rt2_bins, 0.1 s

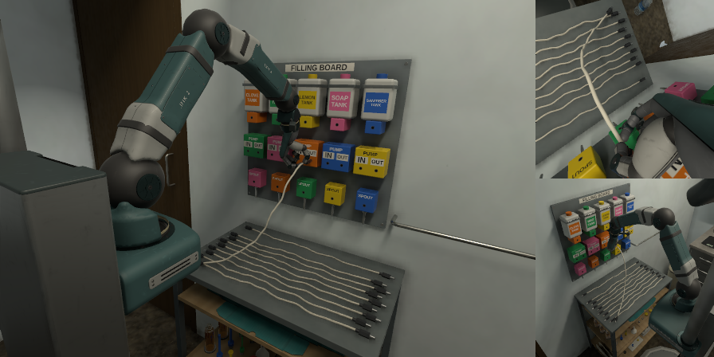R 661 -72 351, 41 -60 -69, 2 76 -65, 0, tips 17 34 108, 21 49 107, 6 45 62. Base. Camera -251 -489 591, 82 50 -28, 53 -85 3

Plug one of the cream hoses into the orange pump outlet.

0 130 128 128 128 128 128 254 128 128 128 128 128 128 128 128 128 128 128 128
